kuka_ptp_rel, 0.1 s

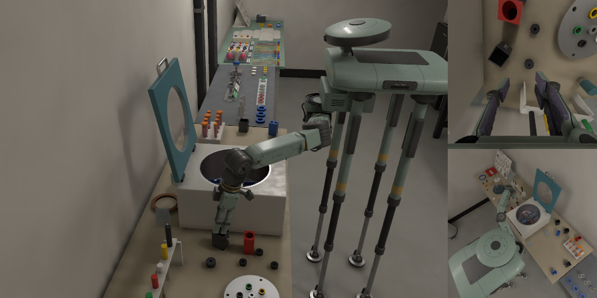R joints -88 110 105 52 60 78 -155, 588 607 175, 24 6 -97, -26 97 0, 49. Torso joints 597. Base. Camera 447 1545 1036, 11 -85 -52, -99 -13 0

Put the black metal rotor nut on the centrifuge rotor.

PTP_REL {A1 -2.79, A2 -2.16, A3 -0.58, A4 3.06, A5 0.43, A6 -5.13, A7 0.61}
